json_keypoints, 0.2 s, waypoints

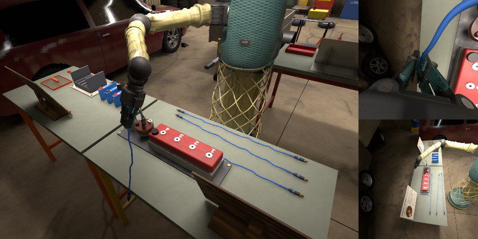R 981 -334 291, 34 -24 -91, -81 42 -42, 5. Camera 1478 140 815, -71 -33 -63, -40 92 -4
{"arm": {"points": [939.5, -305.2, 400.3, 991.1, -339.2, 296.6, 970.6, -328.4, 286.0]}}

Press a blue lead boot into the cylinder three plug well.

{"arm": {"points": [922.8, -313.1, 433.2, 974.9, -325.5, 325.3, 958.1, -316.9, 318.1]}}
